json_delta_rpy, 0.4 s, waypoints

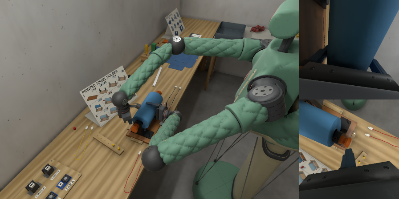R 724 336 197, -14 -16 -98, -63 78 -3, 0. L 710 117 117, 100 7 0, 0 -1 100, 110. Base. Camera 272 1005 1098, 32 -67 -67, -90 -43 -1

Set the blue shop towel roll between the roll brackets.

{"right": {"position": {"x": -10.6, "y": 25.2, "z": -68.2}, "rotation": {"roll": -7.8, "pitch": -5.3, "yaw": 7.4}}, "left": {"position": {"x": 0.3, "y": 0.0, "z": 0.5}}}
